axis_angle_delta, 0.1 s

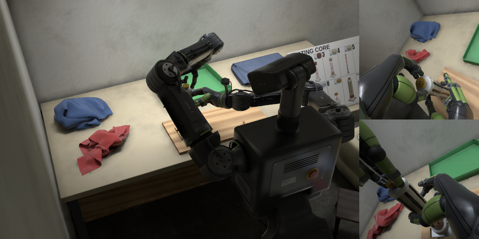R 519 119 173, 24 91 -34, 97 -25 -1, 57, tips 15 17 124, 23 102 126, 6 76 125, -10 40 66, -22 39 59. L 522 128 255, 0 0 -100, -50 -86 0, 33, tips 15 -23 125, 23 -71 125, 7 -71 125, -10 -40 66, -21 -39 59. Base. Camera -787 631 1180, 74 -27 -62, -37 -93 -4

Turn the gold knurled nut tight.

right position: 0.0 0.0 0.0; gripper: 5.4; thumb: 0.0 0.4 -0.1; index: 0.0 0.0 0.0; middle: 0.0 -0.2 0.0; ring: 0.0 0.0 0.0; little: 0.0 0.0 0.0
left position: 0.0 0.0 0.0; gripper: 3.3; thumb: 0.0 0.0 0.0; index: 0.0 0.0 0.0; ring: 0.0 -0.1 0.0; little: 0.0 0.0 0.0
base: 0.0 0.0 0.0
